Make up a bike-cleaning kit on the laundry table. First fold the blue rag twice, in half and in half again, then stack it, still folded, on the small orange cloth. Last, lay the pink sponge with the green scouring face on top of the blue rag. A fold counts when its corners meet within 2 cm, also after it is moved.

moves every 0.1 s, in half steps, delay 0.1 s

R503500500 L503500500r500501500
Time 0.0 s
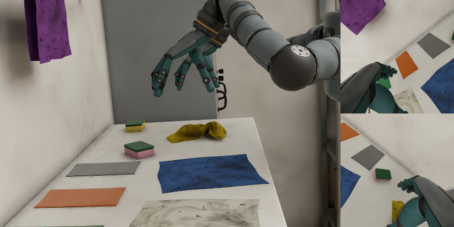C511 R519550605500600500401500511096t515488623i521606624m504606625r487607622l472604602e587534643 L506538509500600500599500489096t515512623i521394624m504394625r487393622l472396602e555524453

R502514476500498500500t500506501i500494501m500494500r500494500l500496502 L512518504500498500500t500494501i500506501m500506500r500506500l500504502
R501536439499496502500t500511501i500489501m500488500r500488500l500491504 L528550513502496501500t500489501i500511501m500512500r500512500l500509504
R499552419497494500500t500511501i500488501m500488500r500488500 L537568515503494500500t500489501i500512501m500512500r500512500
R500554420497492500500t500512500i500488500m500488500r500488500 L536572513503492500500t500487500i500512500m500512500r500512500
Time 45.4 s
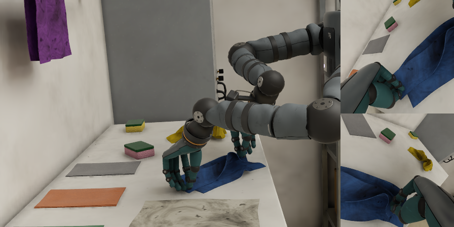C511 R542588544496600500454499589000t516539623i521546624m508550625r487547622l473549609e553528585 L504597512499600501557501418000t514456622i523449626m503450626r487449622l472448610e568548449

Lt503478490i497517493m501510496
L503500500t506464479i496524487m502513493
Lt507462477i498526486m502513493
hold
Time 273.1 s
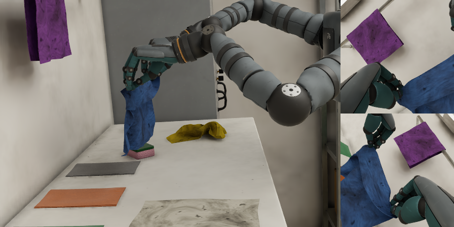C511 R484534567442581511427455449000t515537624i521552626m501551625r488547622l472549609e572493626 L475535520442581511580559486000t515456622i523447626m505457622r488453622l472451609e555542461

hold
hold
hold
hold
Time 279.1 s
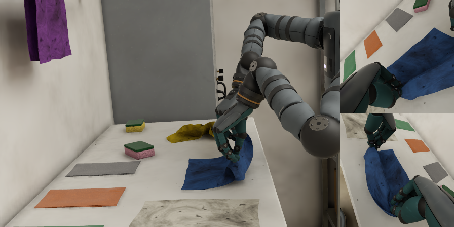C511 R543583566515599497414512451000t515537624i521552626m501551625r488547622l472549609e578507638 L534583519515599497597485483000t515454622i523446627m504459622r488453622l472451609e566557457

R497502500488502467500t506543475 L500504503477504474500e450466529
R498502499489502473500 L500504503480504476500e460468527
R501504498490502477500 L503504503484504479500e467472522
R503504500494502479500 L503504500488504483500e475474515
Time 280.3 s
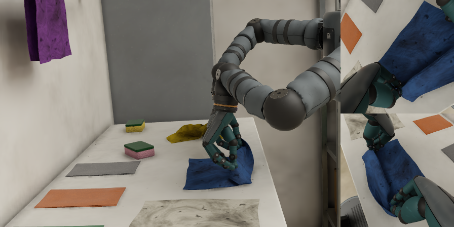C511 R541590567547587486421535449000t515537624i521552626m501551626r488547622l472549609e575512635 L532590521541588475588454485000t515454621i523445627m504459622r488453622l472451609e554545464

R495512506508498522500 L495512503510498519500
R496510505510498526500e503504503 L495512503512496523500t506466479
R499506502506500518500e503510503 L497506500509498515500
R500502500 L500502500
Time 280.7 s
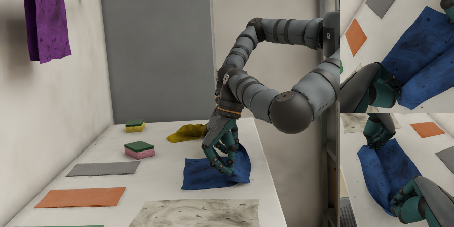C511 R539593569533594491417524450000t515537624i521552626m501551626r488547622l472549609e576512636 L530593522529594483593468484000t515454622i523445627m504459622r488453622l472451609e557547461

hold
hold
R506488499497498485500 L508484499492500488500
R513476497491498472500 L517472498486502479500
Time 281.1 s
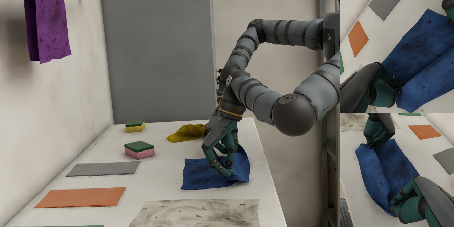C511 R539593569533594491417525450000t515538624i521552626m501551626r488547622l472549609e575512636 L530593522530594483593468484000t515453622i523445627m504459622r488453622l472451609e556547462

R519476495492498478500 L524476496488502483500e482476516
R526488493495498491500 L529488493493498492500e491476498
R533496491499498502500 L537496489499496502500e502486488
R539500490502498507500 L543500488501498508500e507492482
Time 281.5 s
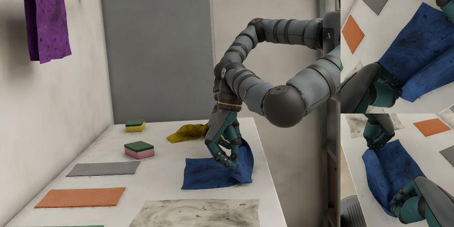C511 R543589568545588487421533448000t515537624i521552626m501551626r488547622l472549609e577511637 L536589521539589477590458487000t515453622i523444627m504459622r488453622l472451609e554543463

R539500490502498510500 L540502489501498511500e506488479
R535504492503498513500e511506509 L536504491503498513500e508494484
R532510492503498515500e513518513 L529510493506498512500
R526510493505498517500e510522510 L526512493507498511500
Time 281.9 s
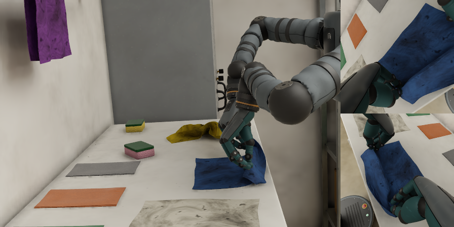C511 R551590566537592490420527447000t515538624i521552626m501551626r488547622l472549609e580512639 L544590519531593479593466487000t515453622i523444627m504459622r488453622l472451609e556542458

R517506495e502512501 L518506497504500508500
L507502498502500504500
R501500498500500500500
hold
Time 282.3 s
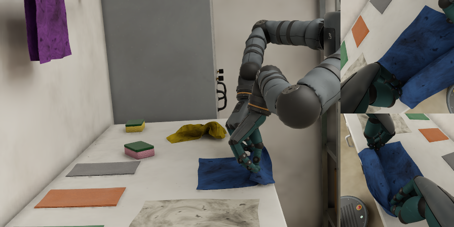C511 R553591565532594491418523447000t515538624i521552626m501551626r488547622l472549609e580514640 L546591519526595482595471487000t515453622i523444627m504459622r488453622l472451609e558543456

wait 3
R503500500
L503498500
hold
hold
L503500500
hold
R506500499500500503500 L508500499500498500500
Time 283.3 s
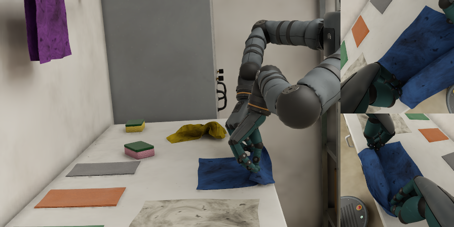C511 R553591565532594491418523447000t515538624i521552626m501551626r488547622l472549609e580514640 L546591519527595482595471487000t515453622i523444627m504459622r488453622l472451609e558543456

R511502499500496503500 L517502498503496503500
R515502497501494506500 L524504496503494505500
R517504495501494506500 L525504495503494505500
R515504497501494506500 L525504495503494503500
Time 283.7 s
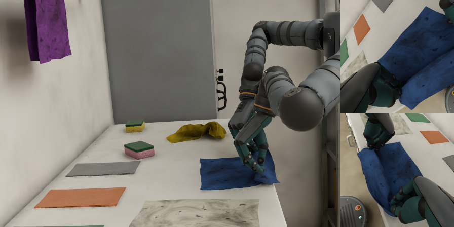C511 R555592565529595492419520445000t515538624i521552626m501551626r488547622l472549609e581514641 L550592518525596485596473489000t515453622i523445627m504459622r488453622l472451609e559544456

R515504497501494506500 L525504495503492503500
R513502497 L519504495502494504500t505471482i496528487m501502498r499498500l499498500
Lt502490494i498509497m500492502r499489501l499493501
R503500500 L503500500t500513501i498493498m498477503r499483501l499479501
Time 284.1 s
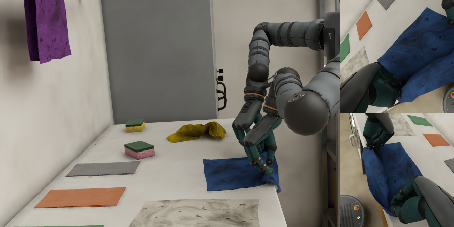C511 R557592564527596494420518442000t515538624i521552626m501551626r488547622l472549609e582516641 L554593517523596487597476493000t515453622i522444627m505457622r487451622l472449610e561546455

Lt500522503i499486499m500475504r500483500l500479500
Lt499527504i498485498m499477504r501490499l501484499
Li499487497m500486501r501492499l501494499
Lt500506500m500492500
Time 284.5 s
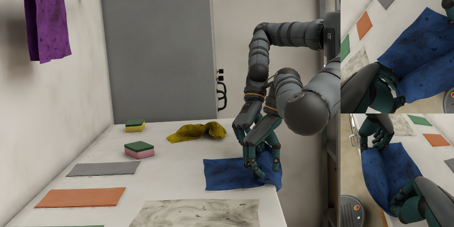C511 R557593565527596494420518442000t515538624i521552626m501551626r488547622l472549609e582516641 L554593518523596487597476493031t515477625i521428625m504433625r488434621l472428610e560546455

Lt500499500m500494500r500496500
L500492500t500501500i499496500m500492501r500495500l500496500
L494480501t500506500i499493500m500488500r500491500l500492500
L483476502503500503500m500488500
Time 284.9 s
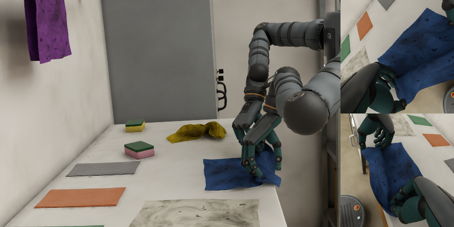C511 R557593564527596494420518442000t515538624i521552626m501551626r488547622l472549609e582516641 L553591518523596487597476493041t515479625i521421624m504425625r488427621l472425610e560545455

L475480503506500505500m500490500
L461486504511502509500i499501501
L445492507516504513500i499503501m501496501
L451494504514502514500i499505501
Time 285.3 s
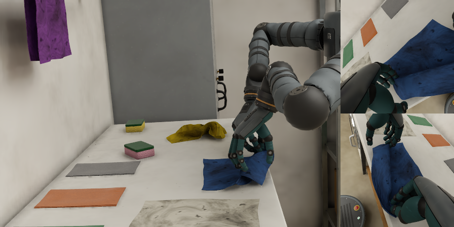C511 R557592564527596493420518442000t515538624i521552626m501551625r488547622l472549609e582516641 L544588520517598495598482489051t515483624i521416625m504419624r488422621l472420610e561542452

L474498500i499506500m501498501
L494500498503500503500i498506500m501499502
Lm500502501
Li500503500m500503501
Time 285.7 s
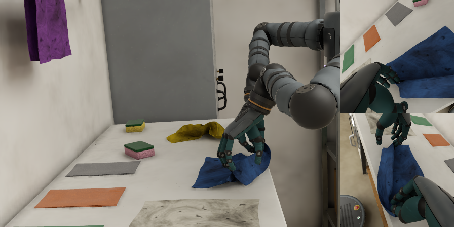C511 R557593565527596494420518442000t515539624i521553626m501551626r488547622l472549609e582516641 L540587520514599498598486488048t515483624i520422625m505419626r488422621l472420610e563542450

Rm504487493 Lm500503500
Li500502500
Lm500502499
hold
R503504500501498506500t505536480i497476488m504490494r499503500l500502500 Li500499501m500502500
R506508499503496513500t502522492i499486494m503495497r499505500l500503500
